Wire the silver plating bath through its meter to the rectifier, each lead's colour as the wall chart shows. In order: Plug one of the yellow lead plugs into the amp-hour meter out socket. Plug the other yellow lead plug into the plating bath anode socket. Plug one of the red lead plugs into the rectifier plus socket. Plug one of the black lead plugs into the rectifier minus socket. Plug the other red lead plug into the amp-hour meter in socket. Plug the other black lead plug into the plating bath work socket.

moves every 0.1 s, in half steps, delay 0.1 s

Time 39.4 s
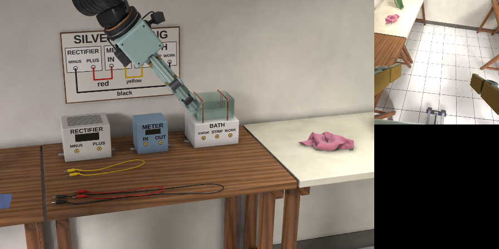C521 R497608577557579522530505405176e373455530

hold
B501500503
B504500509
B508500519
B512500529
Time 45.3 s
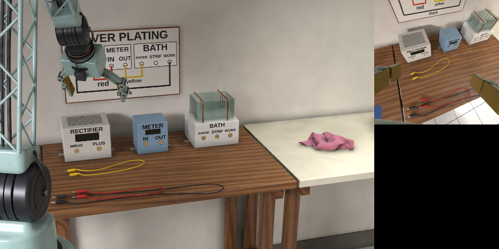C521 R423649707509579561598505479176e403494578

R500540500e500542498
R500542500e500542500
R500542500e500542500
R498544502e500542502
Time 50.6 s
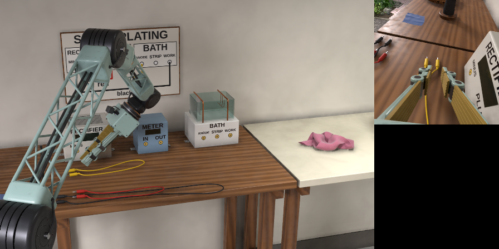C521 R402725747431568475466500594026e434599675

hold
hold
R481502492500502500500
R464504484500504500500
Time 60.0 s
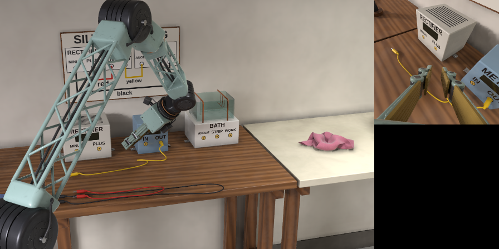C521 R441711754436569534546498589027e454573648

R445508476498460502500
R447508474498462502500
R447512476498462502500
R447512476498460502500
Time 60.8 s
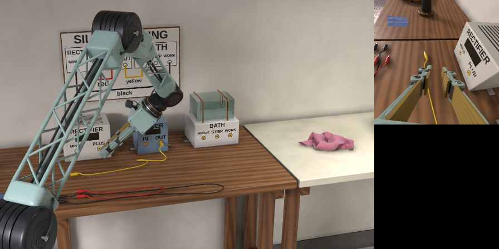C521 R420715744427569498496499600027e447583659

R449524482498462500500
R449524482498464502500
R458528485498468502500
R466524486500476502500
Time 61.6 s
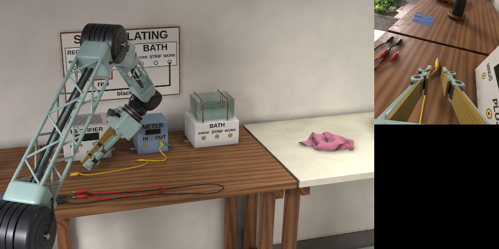C521 R405725738433569472462500592027e435594672

R500500500
hold
R494502497
R479504492500496500500
R464506486500490500500
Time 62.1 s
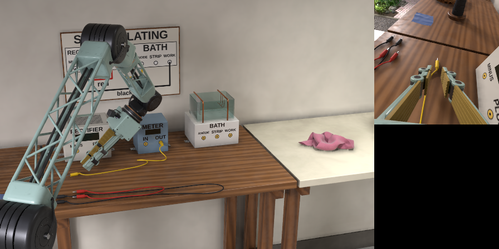C521 R404725738433569472462500592027e434594672

R458512485500490500500
R464516486500492500500
R477518491
R485516496
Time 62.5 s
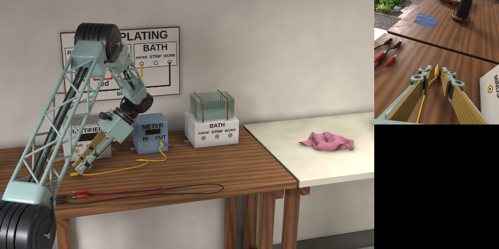C521 R397727735434569469456500590027e430594673

R496510497
R500506498500500500473
R500502498
hold
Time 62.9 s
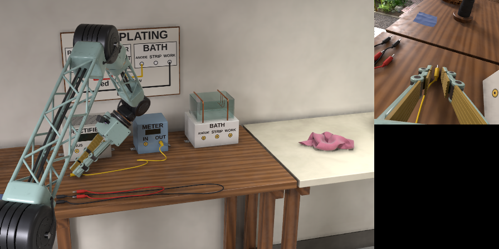C521 R395730734435568468456500590027e429595674

R498500500
hold
hold
hold
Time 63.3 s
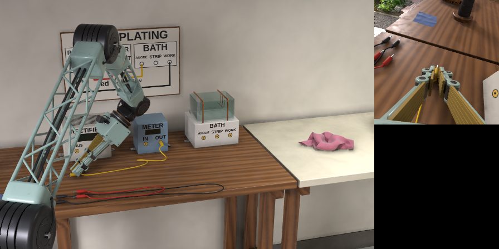C521 R395730734435569468456500590010e429595674

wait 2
R512480503
R529462507498502500500
R556454513500514500500
R577460521500528500500
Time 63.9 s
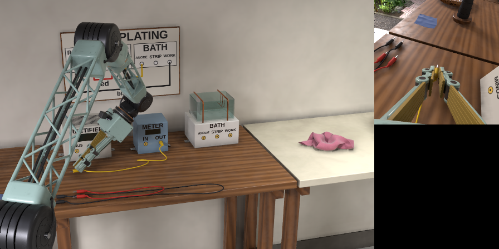C521 R400724736434569470459500591010e432592671

R593466523500538502500
R595476523500540502500
R595482523500540500500
R596484525502540500500
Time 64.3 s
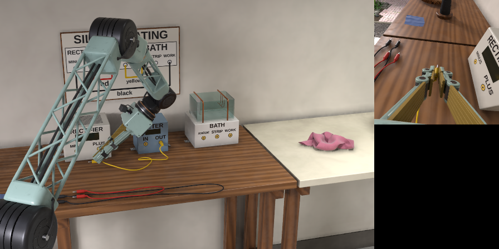C521 R418719740428568486482501598010e443589666

R596486527502540498500
R596490529502540498500
R596492529502540498500
R596494529502542498500
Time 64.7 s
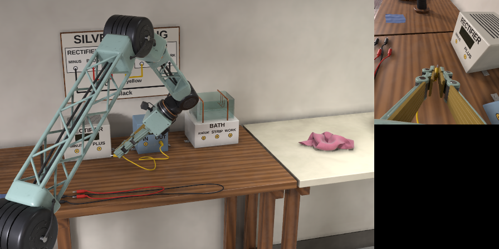C521 R441716747427568510514501599010e459585656

R596494529502542498500
R596494529502540498500
R596496531502540498500
R597498533502542498500
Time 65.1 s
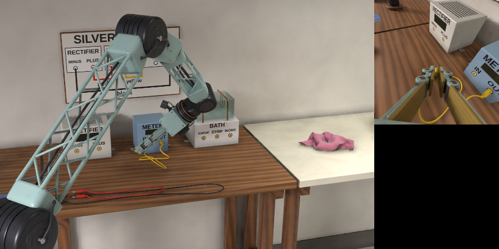C521 R459715752432568527538501592010e466584651

R597500533502542498500
R597500533502542496500
R595500535502542496500
R593502537502544496500
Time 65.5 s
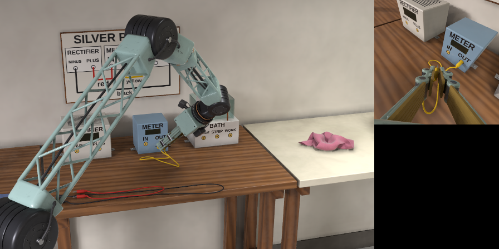C521 R481715760444568547565502576010e474584645

R593504539502544496500
R593504539502542496500
R592504543502542496500
R590508548502544496500
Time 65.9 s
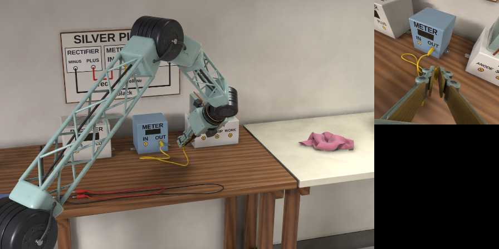C521 R499716767458569559582502557010e477585643

R587510552502544496500
R581510555502542496500
R563514559502530496500
R545516559503518496500
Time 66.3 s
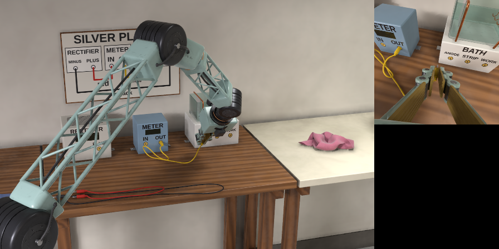C521 R517718777475569568595503532010e480588645

R522514550
R504510536
hold
R497502506502502498500
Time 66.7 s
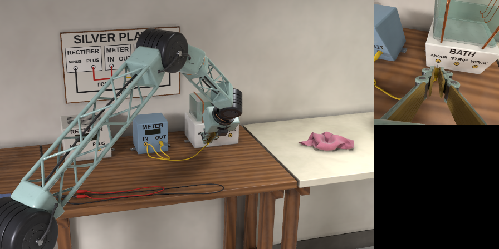C521 R521720787480569570596501527010e480595650

hold
hold
R497500506
R495500513
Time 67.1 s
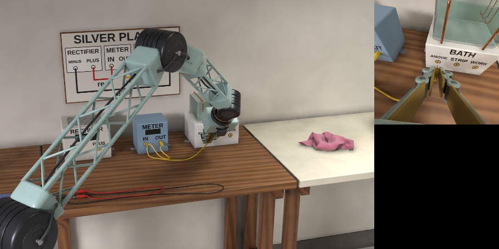C521 R521720787480568570596500527010e480595650

R496500517
R498500514
R496500515
R494500517
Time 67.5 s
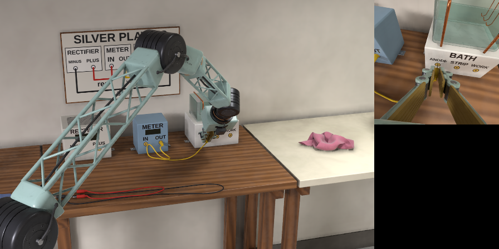C521 R520720790480569570596500527010e479596651

R494500519
R494500521
R494500521
R494498521
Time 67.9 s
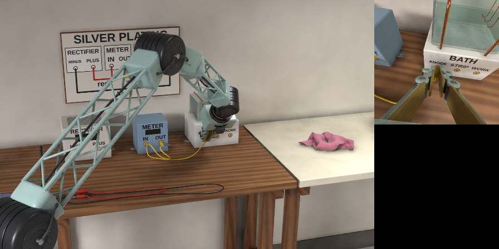C521 R520721792480569569596501527010e479598653

R494500519
hold
hold
R498500504
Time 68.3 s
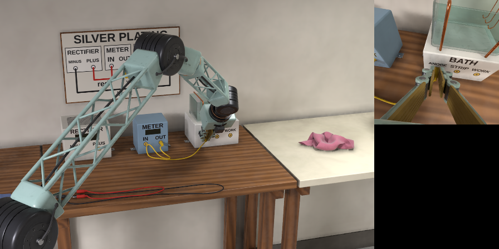C521 R520721793481569569596500527010e478598654

R500500498
hold
hold
R498498500
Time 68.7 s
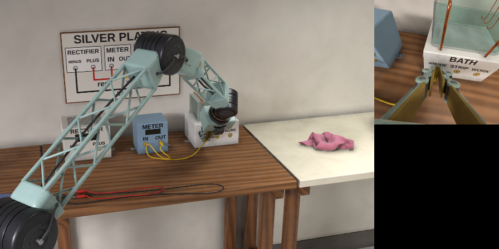C521 R519721793481568571596500526010e479598653

hold
R498500498502500502516
hold
hold
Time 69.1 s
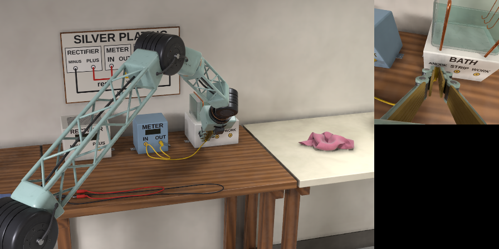C521 R519721793481568571597500526014e479598653

hold
R500498498
R498488482
R492476463500498500500
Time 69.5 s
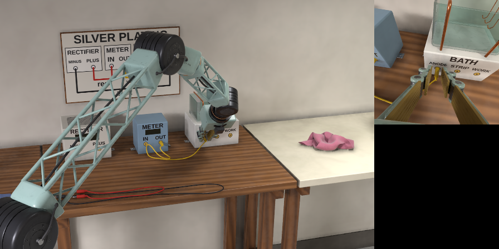C521 R519720792480569570596500526027e478597653

R473466439500490500500
R453472423498480500500
R438476417498472500500
R430482418498464500500
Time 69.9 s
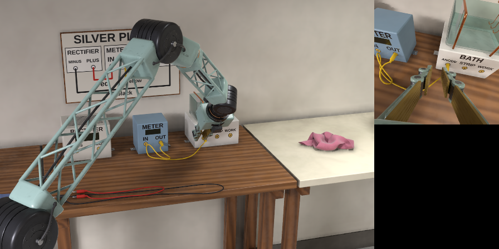C521 R511713777474568569593499536027e476584644

R424488420496460502500
R422492423497458504500
R421494425497458504500
R419498425496458502500
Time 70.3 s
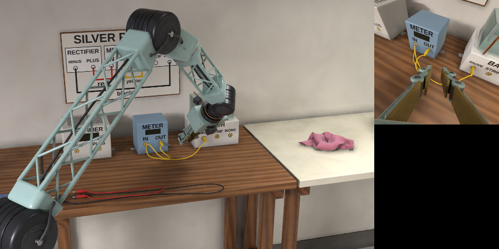C521 R495711760458568560581498559027e475577639

R417500425494458503500
R417500427495460505500
R417504427497460504500
R415506430496458502500
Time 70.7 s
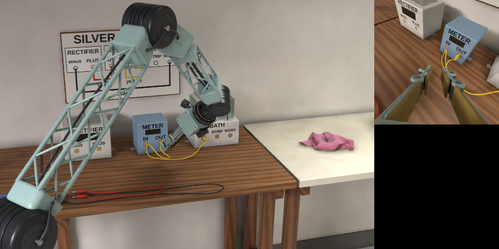C521 R478711745444569547563498578027e472573636

R413506430496458502500
R413506430494458503500
R415508430496458502500
R415510432496460502500
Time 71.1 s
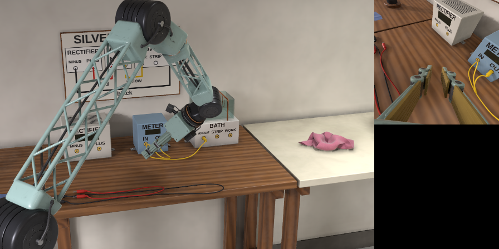C521 R462712732435569532543498590027e468571637

R413512432496460502500
R413514432494460503500
R414516434494460503500
R414518434496458502500
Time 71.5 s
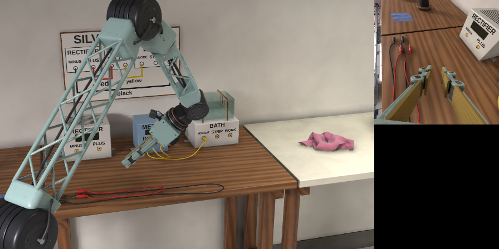C521 R444714718429569514518498598027e462569639

R414522436496458502500
R416526440496462500500
R425530448496468500500
R439530459496476500500
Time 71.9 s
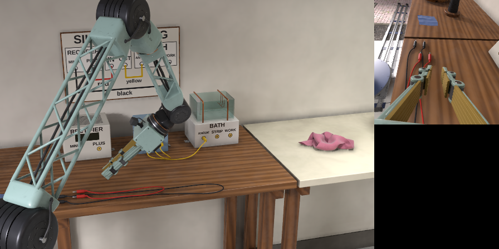C521 R427719705428569495492499600027e454569643

R457530475496486500500
R472524485
R487516493
hold
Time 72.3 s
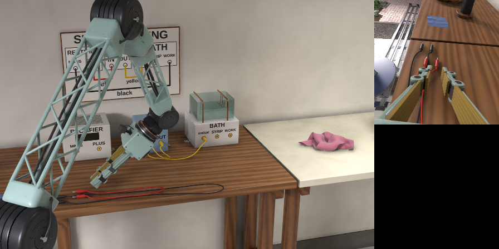C521 R418725700429569488484500599027e449570648

hold
hold
R481502496500498500500
R463506492500496500500
R453510492500496500500
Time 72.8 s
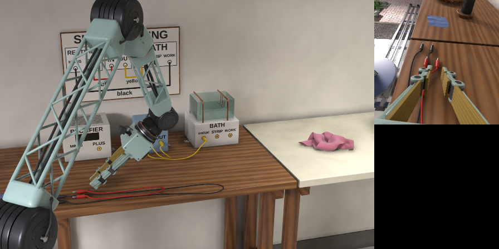C521 R417725700428569487483500599027e448571648

R459514491500496500500
R469518494
R481518496
R492512499
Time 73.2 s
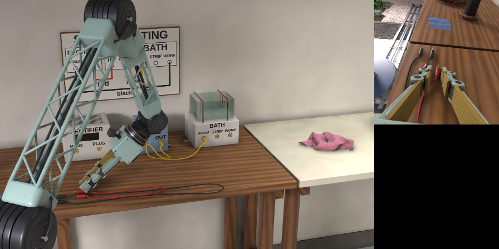C521 R409728698429569485480501598027e444571651

R498506500502500500473
hold
R498504500
hold
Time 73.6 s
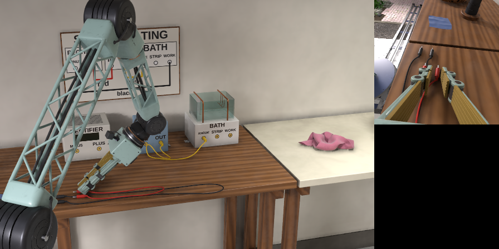C521 R408730698429569485480500598020e443572651

hold
hold
hold
hold
R500484502498504500500
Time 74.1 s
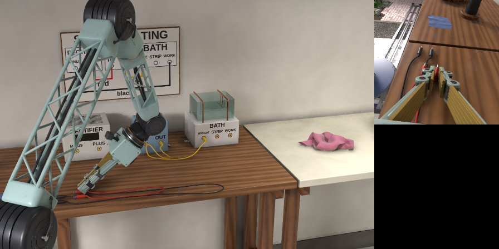C521 R407730698429569486480500598010e443572651

R501466508498508500500
R506456515500520500500
R507458527502530502500
R510462535502538502500
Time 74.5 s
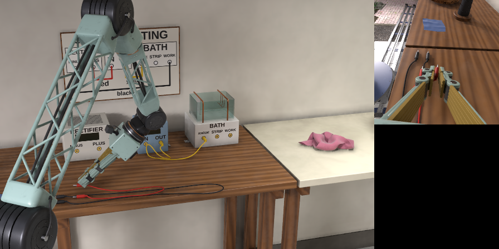C521 R408723700428569492490501600010e443567647

R509470543500540502500
R512476547500538500500
R512482551502538500500
R512486551502538500500
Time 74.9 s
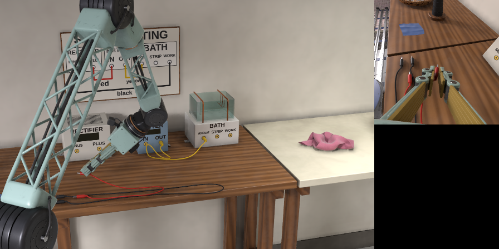C521 R410717711429569514520501598010e443560639

R510488553502540500500
R510492553502540500500
R508494553502540498500
R509496555504540498500
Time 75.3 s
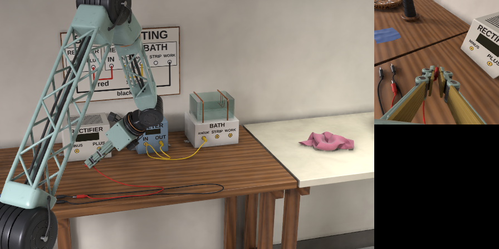C521 R412715722435569533546501589011e441557637

R509500555502540498500
R509502555502540498500
R506504554502540498500
R504504554502540498500
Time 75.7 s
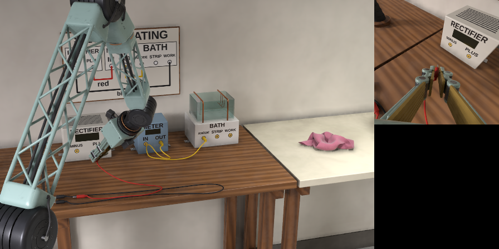C521 R414715732445569547566502575011e438556636

R506506554502540498500
R502508554502540498500
R500508554502540498500
R498508555502540496500
